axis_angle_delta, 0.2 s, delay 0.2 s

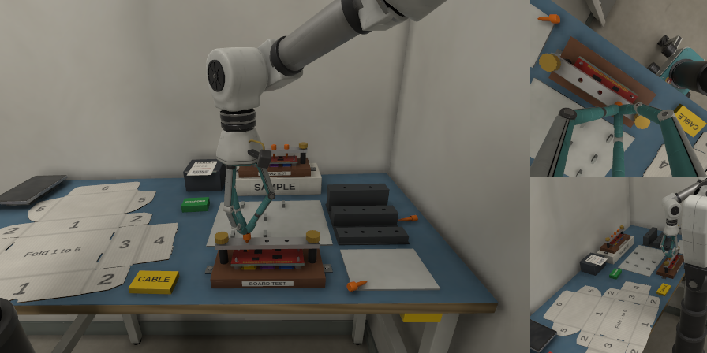R 273 -334 103, 0 0 -100, -14 99 0, 0, tips 0 -4 199, 3 3 199, -5 3 199. Base. Camera -218 -435 435, 91 11 -41, 10 -99 -4

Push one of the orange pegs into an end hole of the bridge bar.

position: -0.1 -0.1 -2.3; rotation: 0.87 0.48 -0.07 0.2; gripper: 0.6; thumb: 0.0 1.0 -0.4; index: -1.3 -0.9 -0.6; middle: 1.1 -0.7 -0.5
base: 0.0 0.0 0.0
